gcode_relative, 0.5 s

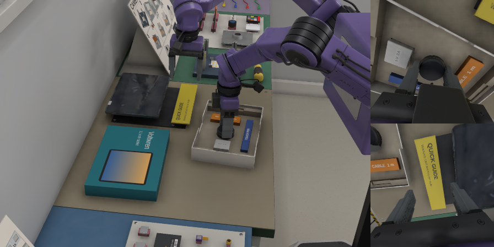R 526 -270 131, 0 0 -100, 98 -21 0, 72. L 419 -111 35, 0 0 -100, -4 -100 0, 50. Base. Camera 675 1182 919, -9 -83 -55, -100 9 3

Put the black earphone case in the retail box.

T2 G91 G1 X-0.1 Y0.1 Z-4.8 A0.0 B0.0 C0.0 S43.1
